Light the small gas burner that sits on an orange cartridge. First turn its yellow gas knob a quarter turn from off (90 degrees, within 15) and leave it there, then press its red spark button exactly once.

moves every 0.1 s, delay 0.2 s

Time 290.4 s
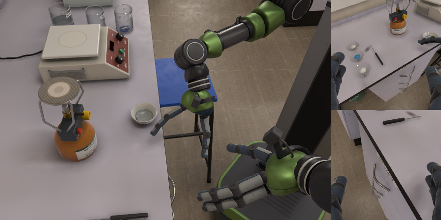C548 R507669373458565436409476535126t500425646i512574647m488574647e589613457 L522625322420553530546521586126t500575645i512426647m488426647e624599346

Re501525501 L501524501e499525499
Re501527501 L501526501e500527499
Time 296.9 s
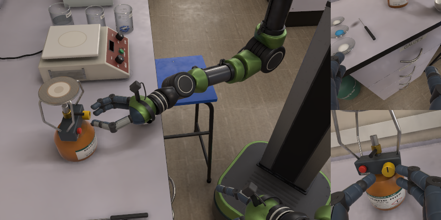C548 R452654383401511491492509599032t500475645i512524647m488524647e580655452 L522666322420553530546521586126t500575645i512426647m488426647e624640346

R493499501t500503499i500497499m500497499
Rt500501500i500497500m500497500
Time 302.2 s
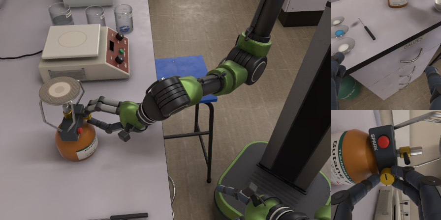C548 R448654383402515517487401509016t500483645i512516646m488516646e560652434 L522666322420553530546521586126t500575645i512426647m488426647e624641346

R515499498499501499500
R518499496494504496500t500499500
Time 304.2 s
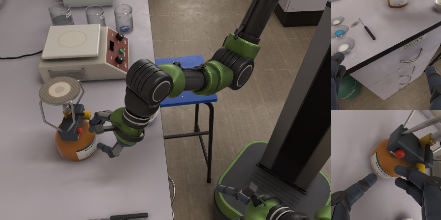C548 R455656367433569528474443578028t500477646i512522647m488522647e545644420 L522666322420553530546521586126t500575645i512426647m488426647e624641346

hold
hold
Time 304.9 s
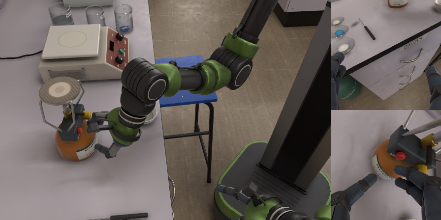C548 R454656367435571527475446580028t500477646i512522647m488522647e544643419 L522666322420553530546521586126t500575645i512426647m488426647e624641346

R493499501
R494499501
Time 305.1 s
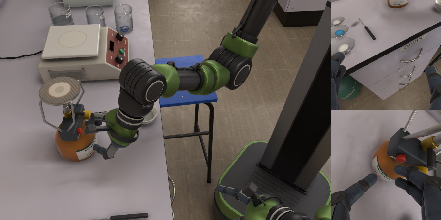C548 R453656366435571528476446581028t500477646i512522647m488522647e543642419 L522666322420553530546521586126t500575645i512426647m488426647e624641346

R495499501
R500499500
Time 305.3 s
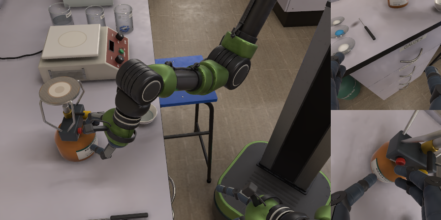C548 R451656367435571528476446581028t500477646i512522647m488522647e542642418 L522666322420553530546521586126t500575645i512426647m488426647e624641346

R507499500
R514499500i500502501
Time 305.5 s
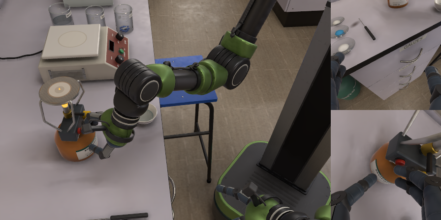C548 R451656367435571528476446581027t500477646i512521646m488522647e542641418 L522666322420553530546521586126t500575645i512426647m488426647e624641346

R518499500
R516499500i500501500
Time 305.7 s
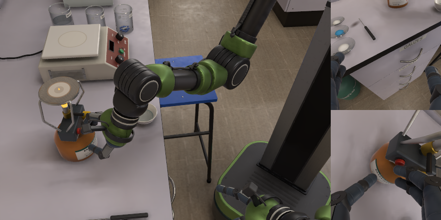C548 R451656366435571528476446581027t500477646i512521646m488522647e542641418 L522666322420553530546521586126t500575645i512426647m488426647e624641346

hold
hold
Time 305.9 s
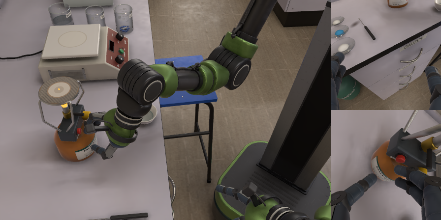C548 R453656366435571528476446581028t500477646i512522647m488522647e543642419 L522666322420553530546521586126t500575645i512426647m488426647e624641346

hold
hold
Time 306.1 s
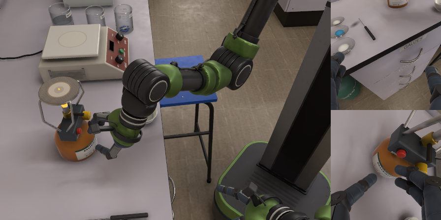C548 R455656366435571528476446581028t500477646i512522647m488522647e545643419 L522666322420553530546521586126t500575645i512426647m488426647e624641346

R508498500
R517496500
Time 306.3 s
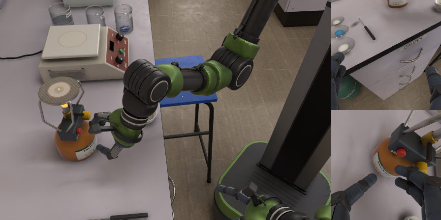C548 R456656366435571528476446581028t500477646i512522647m488522647e545643419 L522666322420553530546521586126t500575645i512426647m488426647e624641346

R528492499
R535488499t500496500i500504500m500504500
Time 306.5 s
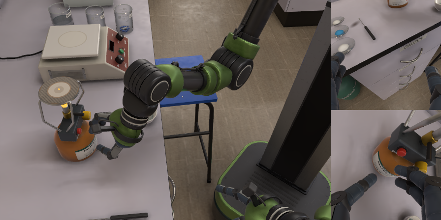C548 R456656366435571528476446581028t500477646i512522647m488522647e545643419 L522666322420553530546521586126t500575645i512426647m488426647e624641346

R541483499t500488500i500512500m500513500
R543478498t500480500i500520500m500520500
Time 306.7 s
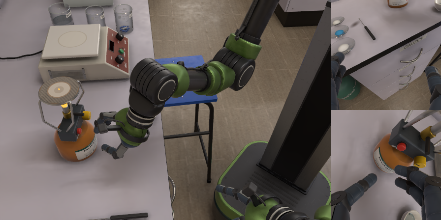C548 R460655366435571528476446581028t500477646i512522647m488522647e547644420 L522666322420553530546521586126t500575645i512426647m488426647e624641346

R543474499t500475500i500525500m500526500
R542471498t500473500i500527500m500528500
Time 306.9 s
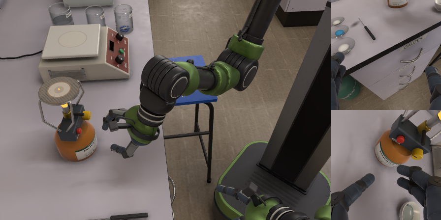C548 R466653366435571528476446581042t500470646i512529647m488529647e549645420 L522666322420553530546521586126t500575645i512426647m488426647e624641346

R537471499t500473500i500526500m500527500
R532472499t500475499i500522500m500522500
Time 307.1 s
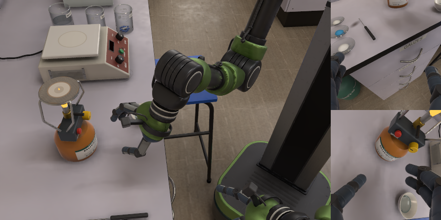C548 R473649365435571528476446581072t500454646i512544647m488544647e552646420 L522666322420553530546521586126t500575645i512426647m488426647e624641346

R524477500m500513500
R518482500i500510499m500509499
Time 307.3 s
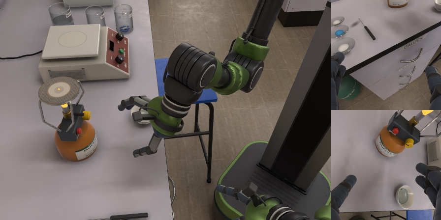C548 R479644365435571528476446581106t500437647i512560647m488561648e553646419 L522666322420553530546521586126t500575645i512426647m488426647e624641346

R511489500
hold
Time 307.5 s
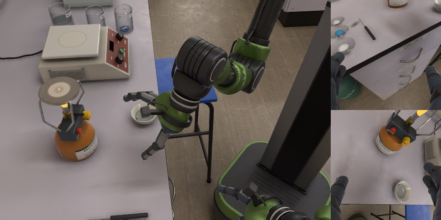C548 R482641364435571528476446581126t500426646i512570647m488570647e554646418 L522666322420553530546521586126t500575645i512426647m488426647e624641346

hold
Rm500501500
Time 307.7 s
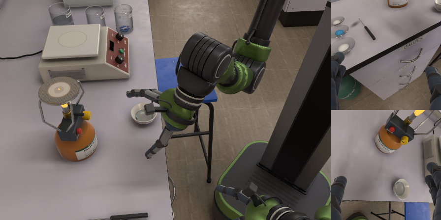C548 R484639364435571528476446581126t500425645i512573646m488573647e554646417 L522666322420553530546521586126t500575645i512426647m488426647e624641346

R501499501
hold
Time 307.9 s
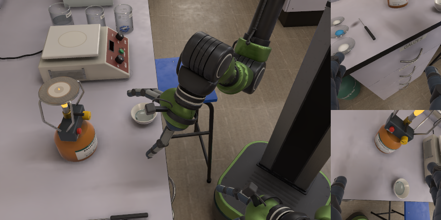C548 R484639364435571528476446581126t500425645i512574646m488573647e554646417 L522666322420553530546521586126t500575645i512426647m488426647e624641346

hold
hold
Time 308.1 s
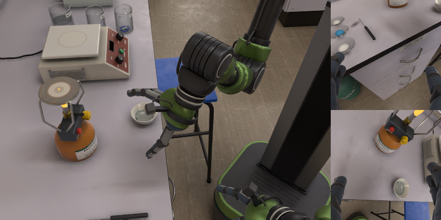C548 R484639364435571528476446581126t500425645i512574646m488574647e554645417 L522666322420553530546521586126t500575645i512426647m488426647e624641346

hold
hold
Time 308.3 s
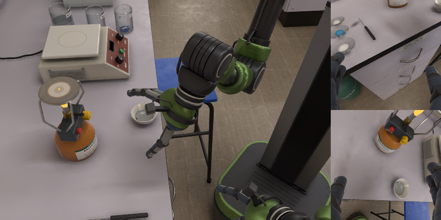C548 R484639364435571528476446581126t500425645i512574646m488574647e554646417 L522666322420553530546521586126t500575645i512426647m488426647e624641346

hold
hold
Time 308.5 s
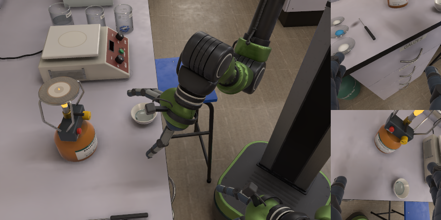C548 R484639364435571528476446581126t500425645i512574646m488574647e554646417 L522666322420553530546521586126t500575645i512426647m488426647e624641346

done
